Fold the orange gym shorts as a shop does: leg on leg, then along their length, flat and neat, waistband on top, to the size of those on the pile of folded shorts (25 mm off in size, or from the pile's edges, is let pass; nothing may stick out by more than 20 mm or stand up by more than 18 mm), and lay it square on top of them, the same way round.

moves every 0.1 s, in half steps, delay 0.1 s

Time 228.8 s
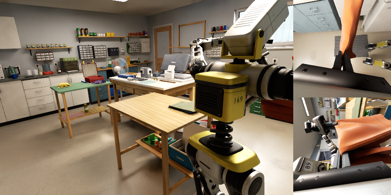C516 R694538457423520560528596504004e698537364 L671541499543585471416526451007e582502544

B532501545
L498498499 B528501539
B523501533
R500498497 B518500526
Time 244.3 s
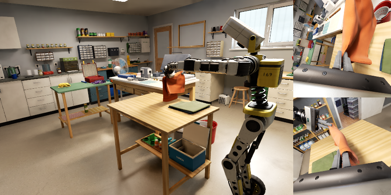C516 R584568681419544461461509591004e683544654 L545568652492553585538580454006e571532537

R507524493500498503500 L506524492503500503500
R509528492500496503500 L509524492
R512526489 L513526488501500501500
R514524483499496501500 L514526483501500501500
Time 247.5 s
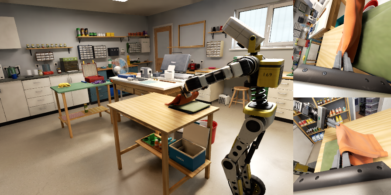C516 R614604645426536443440505580004e721566656 L575604616491551585537581455006e568557500

R517518478500498503500 L517518478499500499500
R517518478 L517518478
R519518479500498503500 L517518478
R517516478 L520516478
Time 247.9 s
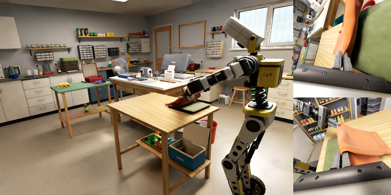C516 R618608640426535442440504580004e725568654 L579608611491552585538581455006e570560496

R519518476500496500500 L517516478
R519518476500496500500 L517518478499500499500
R517520478500498503500 L517520478
R519520479 L519518476
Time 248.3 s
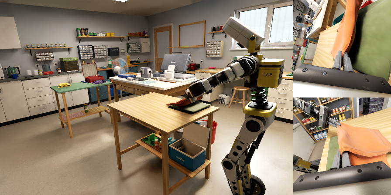C516 R622612635427534441438503579004e729570653 L583612606492552585538580454006e572563492

R520518478500498503500 L517518478497500500500
R519518476 L517518478
R517520478499498501500 L520518478499500499500
R517518478497498503500 L519518476
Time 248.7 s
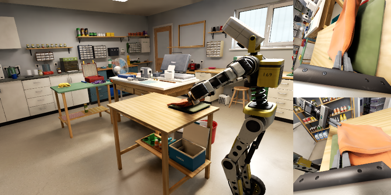C516 R626617630427533440437503578004e732572651 L587616601492554584538579453006e574565489

R517518478499498504500 L517518478499500499500
R519520479 L516520479
R519522479500498503500 L517520478497500497500
R516520479 L517518478
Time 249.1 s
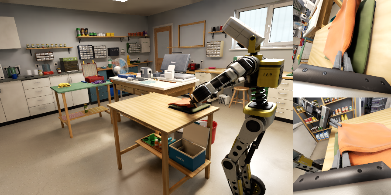C516 R630621626427531439437502577004e735575649 L591620597493555583540578452006e576567485

R515518480500500503500 L516518479
R513518485500500503500 L514516483499500499500
R510516487 L512512486
R509512489 L509510489497500500500
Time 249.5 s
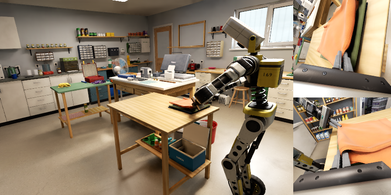C516 R632625622426530439437500577004e737577647 L594624593493556583540578451006e578568482

R507510490499500501500 L506508492
R506508492 L504508493
R503506494
hold
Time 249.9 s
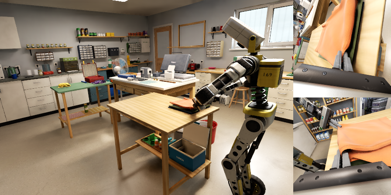C516 R634626621426529440437500578004e738578646 L595625591493556582540577451006e578569482

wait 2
R500500500 L499498501
R497496503 L497494503
R496492504501498499500 L497492506
R494490508501500499500e494486511 L496488507
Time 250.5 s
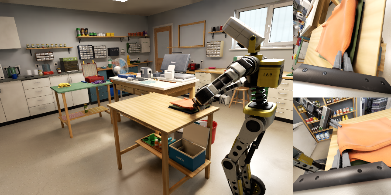C516 R633626621426529439437500577004e738577646 L595624592493556582540577451006e578568482

R491486511500500497500 L493484510
R490482513500500497500 L488482511
R487480515501500496500 L487480515503498500500
R486476517501502496500 L486478517
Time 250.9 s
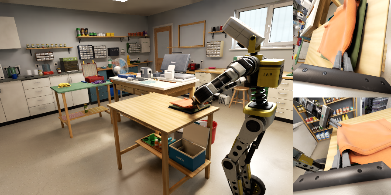C516 R631623623427531439437501577004e736574649 L593621594493556582540577451006e576567484

R484472518 L484474518
R483470519500502497500 L484472518501500501500
R483470522501502496500 L484472521
R484470521 L484472521501498501500
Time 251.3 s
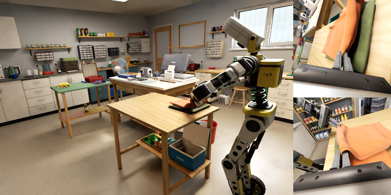C516 R628616628427533441438503578004e734570652 L590615598492555583540578452006e574564487

R484470521500500497500 L483470519
R483470522500502497500 L483470519
R481470521500502497500 L484472521
R481470521500502497500 L484470521501498501500
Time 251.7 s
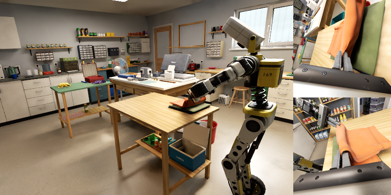C516 R624610632427535442439504579004e731567654 L586609603491555583540578453006e572561490

R483470522500502497500 L483470519
R483470522500502497500 L483470519
R483470522500504497500 L484472521500498500500e490480518
R483470522 L484472521e490480518
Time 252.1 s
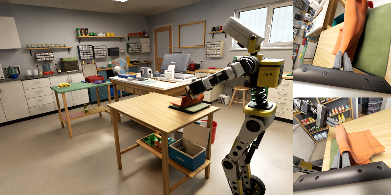C516 R620603637427537443440505580004e728564656 L582602607490554584540579454006e570557493

R483470522500504500500 L483470519501498501500e491480517
R481468521500504497500 L483470519e493482515
R481468521 L484470521
R483470522501502499500 L484470521500498500500
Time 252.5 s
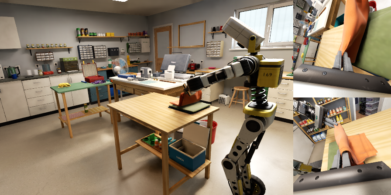C516 R616596642426538445442506581004e725561658 L579596612489554584540579454006e568553497

R484472524501504499500 L483470519
R484470521499504499500 L483470519501498501500
R481470521499504499500 L483472519
R481470521 L484470521500498500500
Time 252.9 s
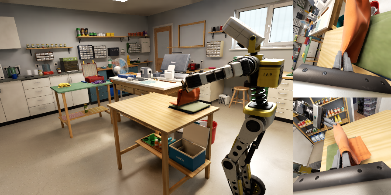C516 R612590647425539446444507583004e722558659 L575590616488553584541579455006e567549501

R483468522501504499500 L483468519
R483468522 L484470518500498500500
R481470521500504500500 L485470520
R483470522499504499500 L484470521
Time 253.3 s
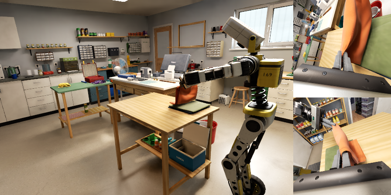C516 R608583652425540448446507584004e718555660 L571583621487554583542579455006e566545505

R483468522 L483470519500498500500
R481468521501504499500 L483470519499498499500
R483470522 L483470519
R483472522500504500500 L483472519500498500500
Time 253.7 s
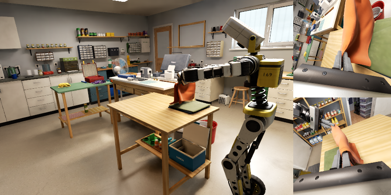C516 R604576657424542450449508585004e714552661 L567576625487555583543578455006e565541509

R481472521499504499500 L483474522
R483472522500504497500 L483472522
R481474524501504499500 L483472522500498500500
R480474525501504499500 L480472522
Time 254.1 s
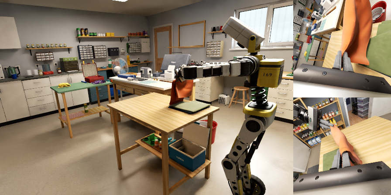C516 R600570662423543452451509587004e708549661 L564571630486555582543578455006e565538513

R480472525501506499500 L480474522
R480472525 L480472522
R478472526501504499500 L480472525
R478474529501506499500 L478472526500498500500
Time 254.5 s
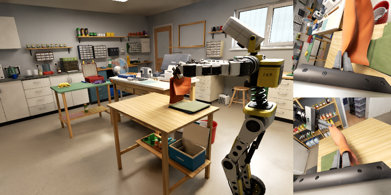C516 R595564667422544455454509588004e702545661 L559565635486555582543578455006e566535519

R480476528501506499500 L480476525
R478480526501504499500 L480480525501498501500e505488526
R478486526501504499500 L478486526e507488527
R480492525501506499500e468486492 L480492525
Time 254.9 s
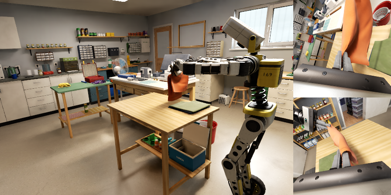C516 R590560673421545458457508590004e694542659 L555560641485555582544578456006e567533525

R480500525500506500500e466488491 L480500522
R483504522500504500500 L483504519
R487514518500504500500 L486514517
R488514517 L487514515
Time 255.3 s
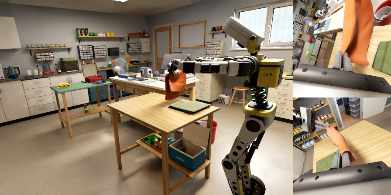C516 R586560678420546460460509591004e687540656 L550561646485555582544578456006e568534530

R490514513500502500500 L490512513
R491512508 L490510510
R493510507500502500500 L494510508
R496506507 L497508506
